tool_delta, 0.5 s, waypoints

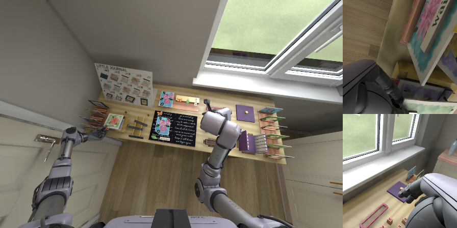R 234 571 237, -8 90 42, 98 0 17, 96, tips 15 -12 123, 26 105 124, 5 106 125, -16 106 122, -40 102 103. L -491 833 225, 70 17 70, 3 -98 21, 0, tips 14 -41 124, 21 -52 126, 5 -53 124, -12 -43 56, -28 -40 50. Base. Camera 1722, 0 93 37, 100 0 0

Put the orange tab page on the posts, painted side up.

R500500500 L502497502505500496500t503481492i499514494m500507496r500500500l500500500 B500500500
